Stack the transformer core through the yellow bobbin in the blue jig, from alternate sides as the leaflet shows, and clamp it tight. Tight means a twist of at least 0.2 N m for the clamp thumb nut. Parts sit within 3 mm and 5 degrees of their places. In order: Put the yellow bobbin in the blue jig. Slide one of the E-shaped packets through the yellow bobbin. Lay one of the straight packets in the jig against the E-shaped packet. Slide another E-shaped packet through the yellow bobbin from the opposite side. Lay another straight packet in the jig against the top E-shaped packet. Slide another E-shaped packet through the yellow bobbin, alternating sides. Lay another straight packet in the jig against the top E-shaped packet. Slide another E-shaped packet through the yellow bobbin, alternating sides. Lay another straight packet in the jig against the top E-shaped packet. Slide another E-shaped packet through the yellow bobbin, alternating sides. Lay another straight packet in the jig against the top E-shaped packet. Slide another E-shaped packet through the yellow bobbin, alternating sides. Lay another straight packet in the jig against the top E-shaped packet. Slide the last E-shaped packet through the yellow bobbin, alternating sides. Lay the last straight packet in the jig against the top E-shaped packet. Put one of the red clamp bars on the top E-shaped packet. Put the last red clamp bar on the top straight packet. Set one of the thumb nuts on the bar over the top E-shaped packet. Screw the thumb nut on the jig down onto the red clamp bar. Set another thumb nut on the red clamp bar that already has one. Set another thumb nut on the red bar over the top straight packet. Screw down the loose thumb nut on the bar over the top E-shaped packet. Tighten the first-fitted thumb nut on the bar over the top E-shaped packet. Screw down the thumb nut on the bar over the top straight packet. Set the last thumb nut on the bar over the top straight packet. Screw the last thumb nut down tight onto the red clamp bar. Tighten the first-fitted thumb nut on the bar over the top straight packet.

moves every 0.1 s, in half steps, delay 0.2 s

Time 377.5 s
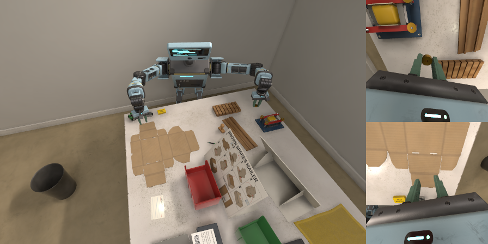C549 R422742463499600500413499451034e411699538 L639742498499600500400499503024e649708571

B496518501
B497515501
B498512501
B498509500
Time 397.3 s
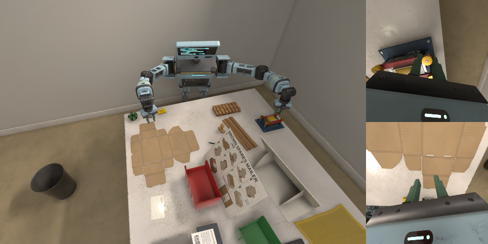C549 R435742464499600500413499451034e425699540 L684760493500600500597500477024e660712565

L500500500500592500500
L500500500500610500500
L500500500500612500500e498496502
L500500500500612500500
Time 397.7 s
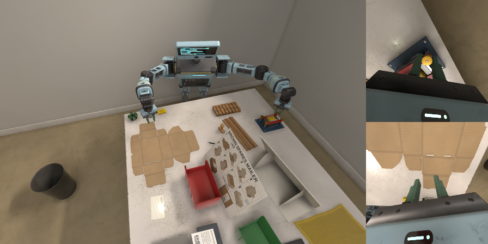C549 R435742464499600500413499451034e425699540 L684760493500600500583500445024e660712565

L500500500502614500500
L500500500502612500500
L500500502502614500500e498498498
L500500502502612498500
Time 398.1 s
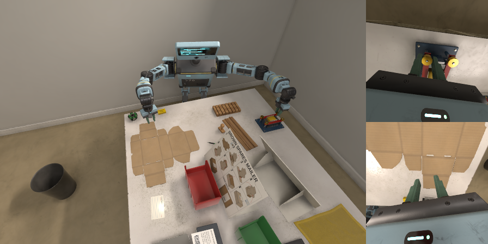C549 R435742464499600500413499451034e425699540 L684760493500600500502500400024e660712565

L500500502502612498500
L500500502502614498500
L500500502502614498500e498496500
L500500502502612498500
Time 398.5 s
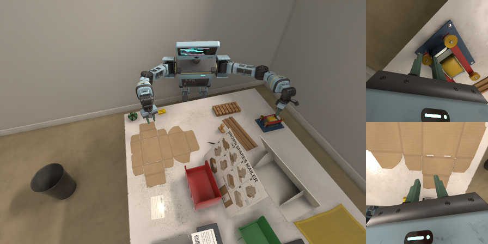C549 R435742464499600500413499451034e425699540 L684760492500600499434500425024e660712565

L500500502502612498500
L500500502502612498500
L500500502502614498500
L500500502500614498500e498496502
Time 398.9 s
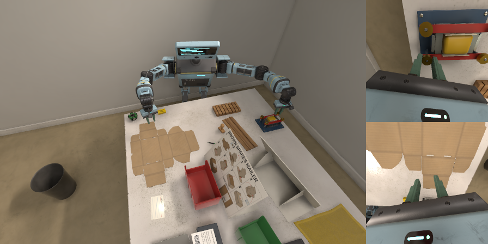C549 R435742464499600500413499451034e425699540 L684760492500600499400500501024e660712565

L500500502500612498500
L500500502500612498500
L500500502500612498500
L500500502500612498500e500496500
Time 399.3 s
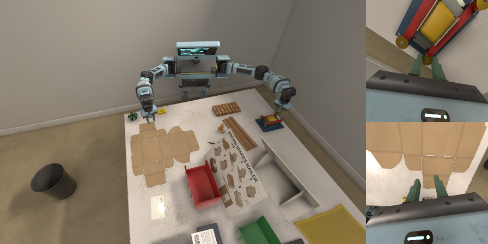C549 R435742464499600500413499451034e425699540 L684760492500600500444500583024e660712565

L500500502500614498500
L500500502500614500500
L500500502502612500500
L500500500502612500500
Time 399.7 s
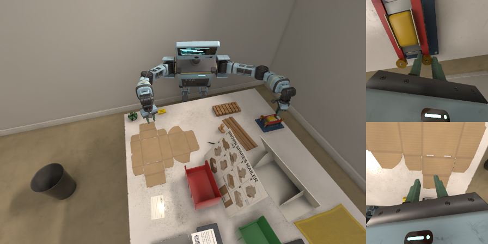C549 R435742464499600500413499451034e425699540 L684760493500600500527500596024e660712565

Re500500500 L500500500502604498500e498496500
L500500500500566498500
hold
hold
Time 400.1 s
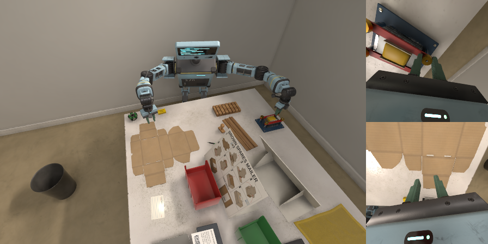C549 R435742464499600500413499451034e425699540 L684760493500600500584500554024e660713565

hold
L500500500500500500510
L500500500500500500508
hold
hold
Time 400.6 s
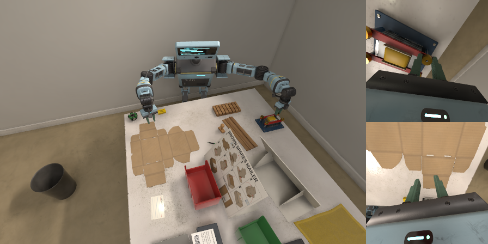C549 R435742464499600500413499451034e425699540 L684760493500600500589500546027e660713565

L500500500500474500500
L500500500500430500500
L500500500500398500500
Re500502500 L502500500500388500500e500496500
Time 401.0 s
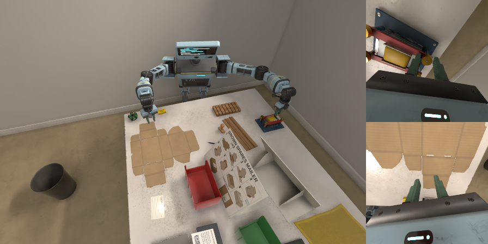C549 R435742464499600500413499451034e425699540 L684760493500600500588500548032e660713565

L500500500500388500500
L500498500500388500500
L500500500500386500500
Re500500500 L500500500500388500500e500494502
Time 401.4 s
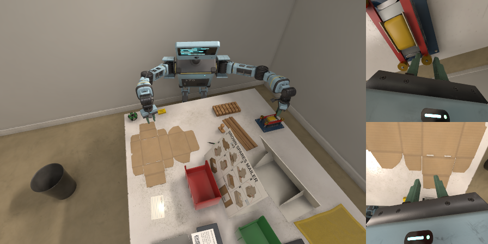C549 R435742464499600500413499451034e425699540 L684760493500600500531500595032e660713565

L500500500500386500500
L500500500498388500500
L500502500500388500500
L500500500500388502500e498498498
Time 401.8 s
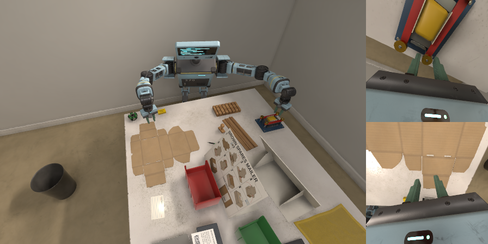C549 R435742464499600500413499451034e425699540 L684760493500600500449500586032e660712565

L500498500498388500500
L500500502500388500500
Re500500502 L500502502500388500500e500496500
L500500498500388500500
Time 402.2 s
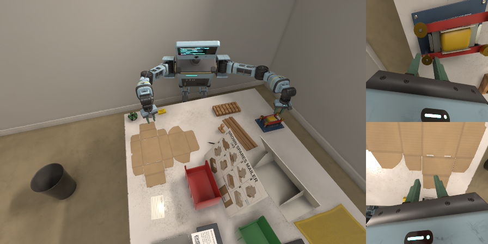C549 R435742464499600500413499451034e425699540 L684760492500600500401500517032e660712565

L500498498498388500500
L500500500498388500500
L500500502498388502500e502498500
L500500500500388502500
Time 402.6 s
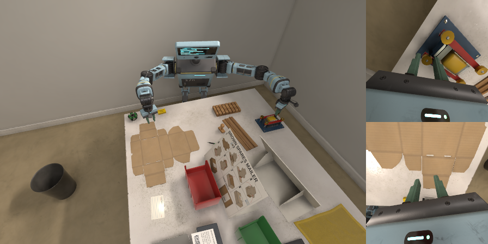C549 R435742464499600500413499451034e425699540 L684760492501600500429500429032e660712565

L500500500500386500500
Re500500502 L500502500500388500500e500496502
L500500500498388500500
L500498500498388500500
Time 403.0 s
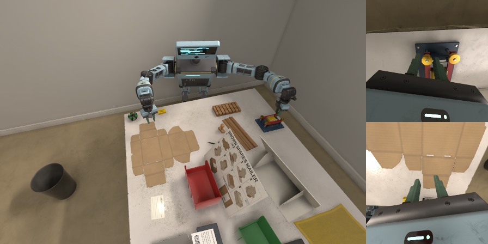C549 R435742464499600500413499451034e425699540 L684760493500600500508500400032e660712565

L500500500500388500500
L500500500500388500500e498498502
L500500500500412500467
L500500500500458500500
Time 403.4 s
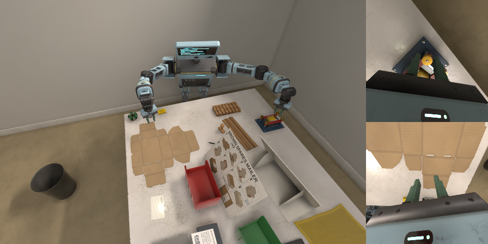C549 R435742464499600500413499451034e425699540 L684760493500600500580500440032e660712565

L500500500
hold
L500500500500528500500
L500500500500574500500
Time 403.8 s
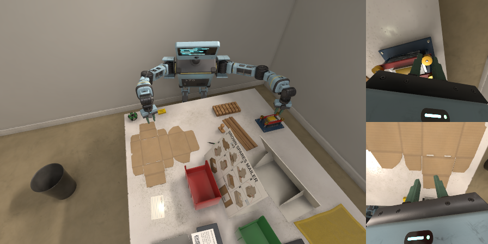C549 R435742464499600500413499451034e426699540 L684760493500600500597500477024e660712565

L500500500500606500500e500498502
L500500500500614500500
L500500500500616500500
L500500500500616500500
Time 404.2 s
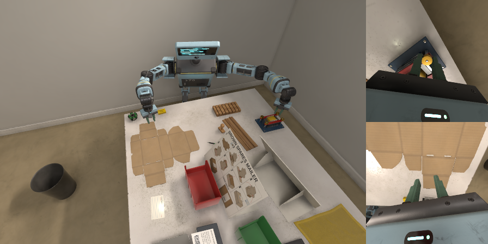C549 R435742464499600500413499451034e426699540 L684760493500600500575500434024e660712565

L500500500500618500500e498496502
L500500500502616500500
L498500500502616498500
L498500500500616498500
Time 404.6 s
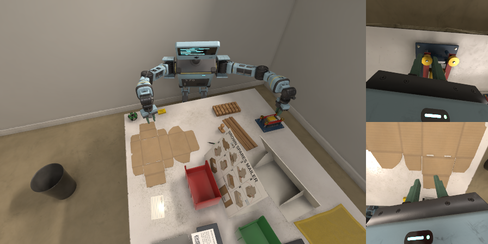C549 R435742464499600500413499451034e426699540 L684760493500600500508500400024e660712565

L500500502502616500500
L500500502502616500500e498498498
L500500502502618500500
L500500502502618498500
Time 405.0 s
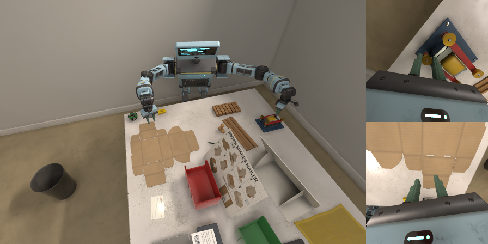C549 R435742464499600500413499451034e426699540 L684760492500600499428500431024e660713565

Re500500502 L500500502502616498500e500498500
L500500502502616498500
L500500502500616498500
L500500502500616498500
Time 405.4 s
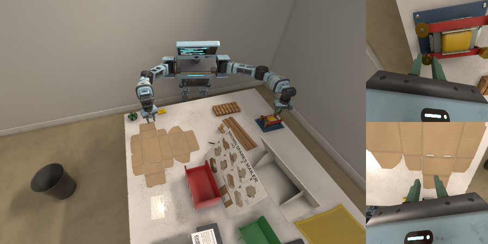C549 R435742464499600500413499451034e425698540 L684760492500600500401500512024e660712565

L500500502500616498500e498498502
L500500502500616498500
L500500502500616498500
L500500500500616498500e500500500
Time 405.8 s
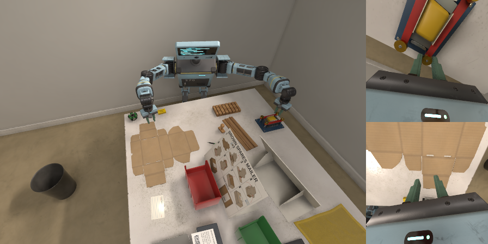C549 R435742464499600500413499451034e426698540 L684760492499600500456500590024e660713565

L500500500500616498500
L502500500500618498500
Re500502500 L500500500502590500500e500496500
L500500500502542500500
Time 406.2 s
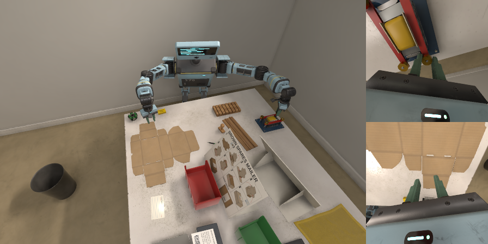C549 R435742464499600500413499451034e426698540 L684760493500600500542500591024e660713565

hold
hold
L500500500500530498500
L500500500500554498500
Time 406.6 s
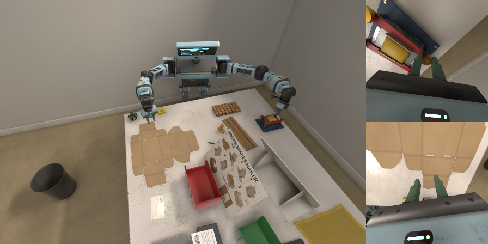C549 R435742464499600500413499451034e426699540 L684760493500600500575500566024e660713565

L500500500500538500500
L500500500500514500500
hold
hold
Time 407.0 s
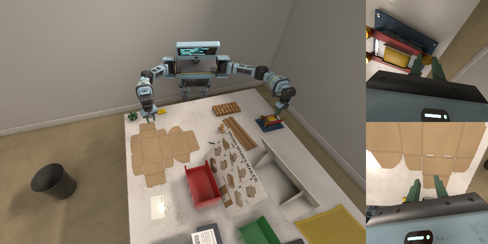C549 R435742464499600500413499451034e426699540 L684760493500600500589500546024e660713565

L500500500500498500510
L500500500500498500507
L500500500500492500500
L500500500500452500500
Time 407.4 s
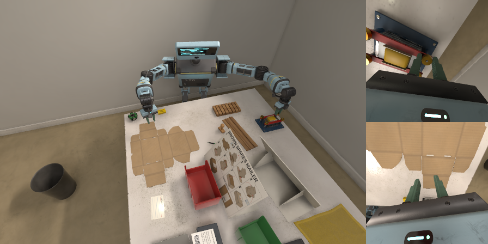C549 R435742464499600500413499451034e426699540 L684760493500600500590500544034e660713565

L500500500500410500500
L500500500500392500500e498496498
L500500500500388500500
L500500500500388500500
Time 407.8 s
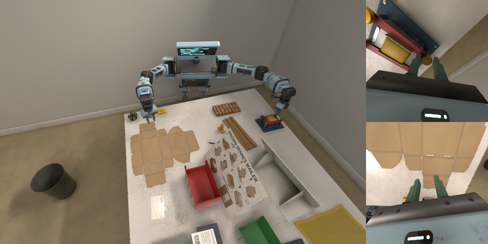C549 R435742464499600500413499451034e426699540 L684760493500600500569500573031e660713565

Re500502502 L500502500500386500500e500496500
L500500500498388500500
L500498500498386500500
L500500500500386502500
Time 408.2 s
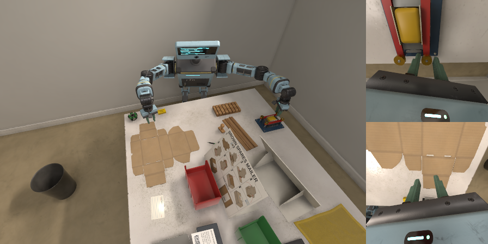C549 R435742464499600500413499451034e426698540 L684760493500600500490500599031e660712565

L500502500500386502500e498498496
L500500500500388500500
L500500500500390500500
Re500502502 L500500500500386500500e500496500
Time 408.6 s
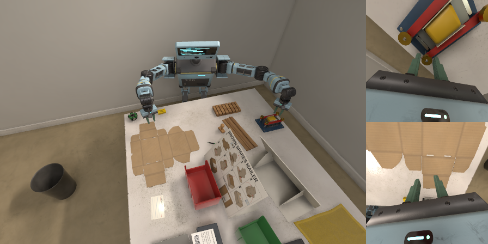C549 R435742464499600500413499451034e426698540 L684760492500600500417500556031e660713565

L500500500500386500500
L500498500498386500500
L500500500498386500500
Re500500500 L500502502500388502500e500496500
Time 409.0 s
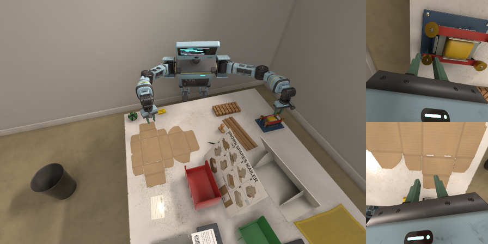C549 R435742464499600500413499451034e426698540 L684760493500600500403500475031e660712565

L500500500500388502500
L500498500498388500500
L500500500500386500500
L502500500500388500500e498498498
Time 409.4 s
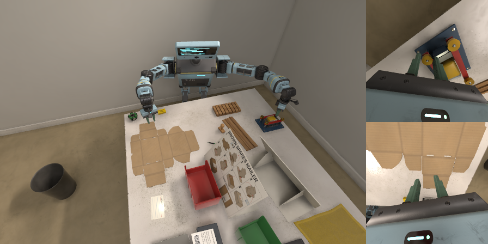C549 R435742464499600500413499451034e426698540 L684760493500600500455500410031e660712565

L500502500500388500500
L500500500498388500500
L500500500498386500500e500498502
L500500500500388500500
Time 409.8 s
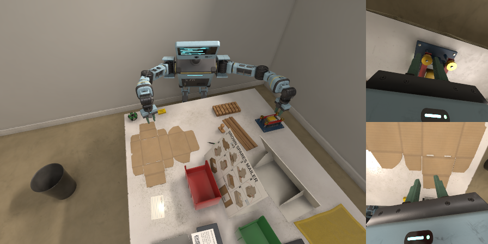C549 R435742464499600500413499451034e426698540 L684760493500600500539500408031e660712565

L500500500500396500468
L500500500500436500500
L500500500500476500500
hold
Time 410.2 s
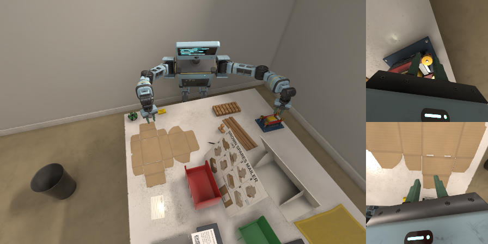C549 R435742464499600500413499451034e426698540 L684760493500600500591500458031e660712565

L500500500500508500500
L500500500500550500500e498492502
L500500500500594500500
L500500500500612500500
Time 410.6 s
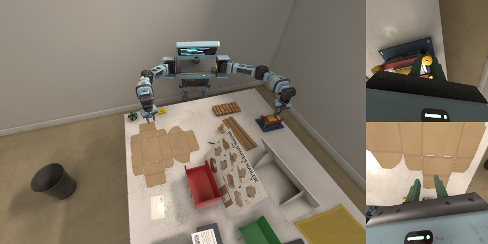C549 R435742464499600500413499451034e426698540 L684760493500600500597500475024e660712565

L500500500500618500500
L500500500500616500500
L500500500502616500500e498498500
Re498504500 L500500500502618500500
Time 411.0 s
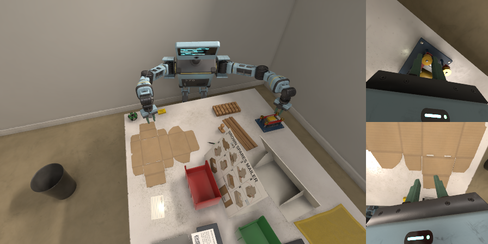C549 R435742464499600500413499451034e426698540 L684760493500600500550500413024e660712565

L500500500500616500500
L500500500500616498500e500498500
L500500500500616498500
L500500500502616498500
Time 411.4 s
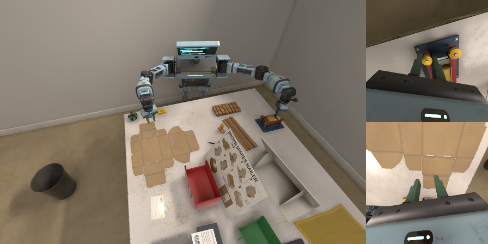C549 R435742464499600500413499451034e425699540 L684760492500600500465500406024e660713565

L500500500502616498500
Re502500500 L500500500502616498500e500496500
L500500502502618498500
L500500502500618498500
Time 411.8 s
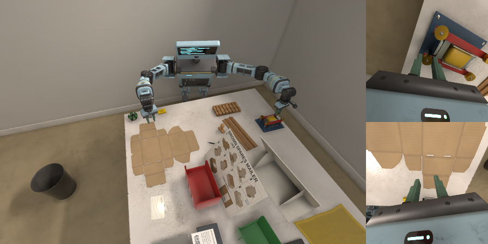C549 R435742464499600500413499451034e425698540 L684760492500600500409500457024e660713565

L500498500500616498500
L500498500500616498500e498494500
L500498500500616498500
L500498500500616498500
